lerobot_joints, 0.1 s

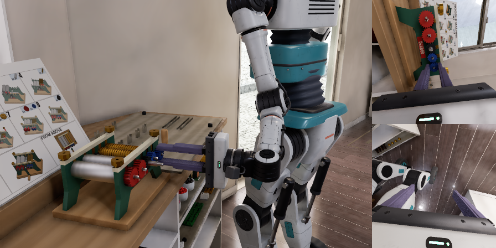R joints 55 57 -124 104 -111 40 -129, 164 -278 616, -30 14 -94, 4 -99 -16, 128. L joints -19 -4 117 73 109 -92 -11, 6 611 845, 87 50 0, -1 0 100, 27. Torso joints 387. Base. Camera -638 1102 1175, 71 -63 -30, -67 -74 -2
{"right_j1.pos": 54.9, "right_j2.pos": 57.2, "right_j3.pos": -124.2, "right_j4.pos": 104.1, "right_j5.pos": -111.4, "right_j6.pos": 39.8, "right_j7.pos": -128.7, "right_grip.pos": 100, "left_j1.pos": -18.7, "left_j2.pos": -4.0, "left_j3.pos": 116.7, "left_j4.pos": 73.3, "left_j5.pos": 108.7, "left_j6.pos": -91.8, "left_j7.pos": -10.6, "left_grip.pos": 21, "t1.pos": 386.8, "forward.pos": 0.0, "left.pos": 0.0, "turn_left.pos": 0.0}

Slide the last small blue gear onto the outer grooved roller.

{"right_j1.pos": 54.9, "right_j2.pos": 57.1, "right_j3.pos": -124.2, "right_j4.pos": 104.0, "right_j5.pos": -111.4, "right_j6.pos": 39.8, "right_j7.pos": -128.7, "right_grip.pos": 100, "left_j1.pos": -18.2, "left_j2.pos": -3.7, "left_j3.pos": 116.3, "left_j4.pos": 73.5, "left_j5.pos": 108.5, "left_j6.pos": -91.4, "left_j7.pos": -10.8, "left_grip.pos": 0, "t1.pos": 386.9, "forward.pos": 0.0, "left.pos": 0.0, "turn_left.pos": 0.0}
